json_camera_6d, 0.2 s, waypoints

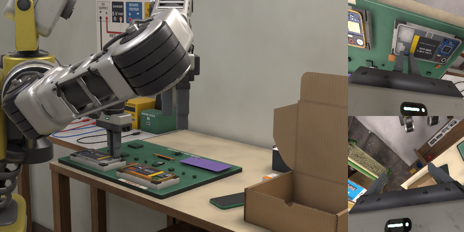R 1 -1 1088, 0 98 22, -23 -21 95, 110. L -177 107 1721, 0 98 21, -71 -15 69, 13. Base. Camera 521, 0 -98 -21
{"right": {"position": [0.001, -0.001, 1.088], "rotation": [-0.972, 0.049, -0.229, -0.234, -0.209, 0.949], "gripper": 0.110}, "left": {"position": [-0.177, 0.107, 1.721], "rotation": [-0.703, 0.152, -0.695, -0.712, -0.150, 0.686], "gripper": 0.013}, "base": [0.000, 0.000, 0.000]}

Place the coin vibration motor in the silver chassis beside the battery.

{"right": {"position": [0.001, -0.001, 1.088], "rotation": [-0.972, 0.049, -0.229, -0.234, -0.209, 0.949], "gripper": 0.110}, "left": {"position": [-0.177, 0.107, 1.721], "rotation": [-0.703, 0.152, -0.695, -0.712, -0.149, 0.687], "gripper": 0.013}, "base": [0.000, 0.000, 0.000]}
